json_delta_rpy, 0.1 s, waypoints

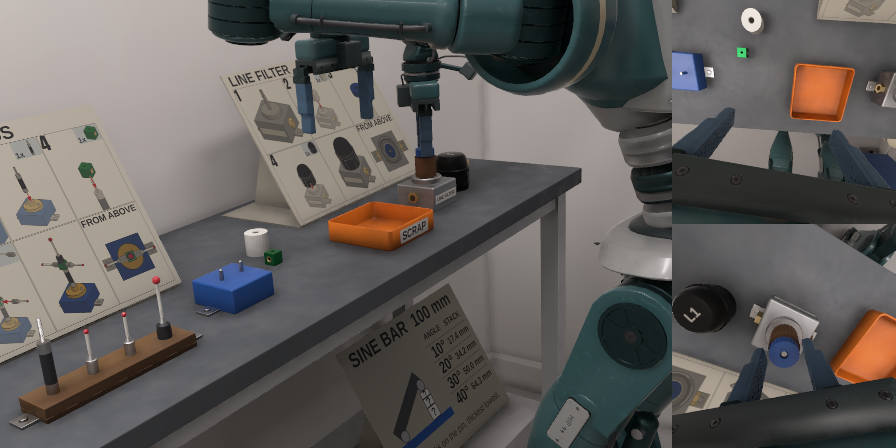R 462 -60 109, 1 0 -100, -73 68 0, 42. L 400 202 213, 0 0 -100, 0 -100 0, 110. Base. Camera -503 1033 428, 71 -64 -30, -68 -73 -8

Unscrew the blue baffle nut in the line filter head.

{"right": {"position": {"x": -0.3, "y": 0.7, "z": -0.3}, "rotation": {"roll": 0.2, "pitch": 0.5, "yaw": -52.3}}, "left": {"position": {"x": 0.1, "y": -1.0, "z": -0.1}}, "base": {"forward": -0.1, "left": 0.1, "turn_left": 0.0}}
